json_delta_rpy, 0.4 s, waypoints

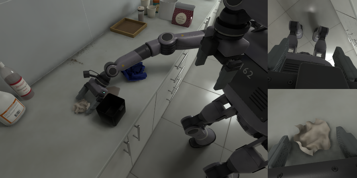R 773 -200 19, 75 37 -55, 44 -90 0, 94. L 342 -6 287, 0 0 -100, 0 -100 0, 94. Camera 617 265 599, -12 -64 -76, -97 22 -4

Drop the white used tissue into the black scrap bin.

{"right": {"position": {"x": 0.0, "y": 0.1, "z": 2.1}, "rotation": {"roll": -0.1, "pitch": 0.0, "yaw": 0.0}, "grip": 0.57}, "left": {"position": {"x": 0.1, "y": -0.1, "z": 0.0}}}
